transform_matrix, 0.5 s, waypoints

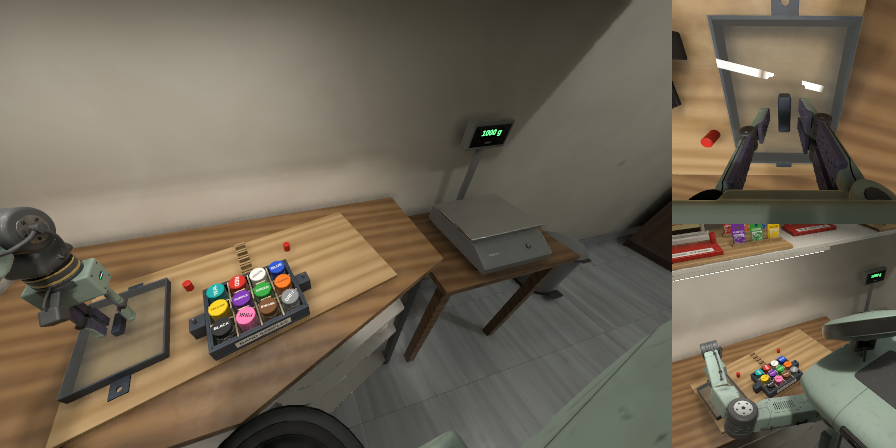R 655 281 889, -1 0 -100, -4 100 0, 36. Base. Camera 232 -38 1349, 69 -34 -64, -44 -90 0
matrix: -0.999 -0.044 -0.006 0.655 -0.044 0.999 -0.003 0.281 0.006 -0.003 -1.000 0.889; gripper: 0.036
base: 0.000 0.000 0.000

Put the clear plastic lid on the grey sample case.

matrix: -0.999 -0.043 0.003 0.655 -0.043 0.999 -0.006 0.280 -0.002 -0.007 -1.000 0.880; gripper: 0.000
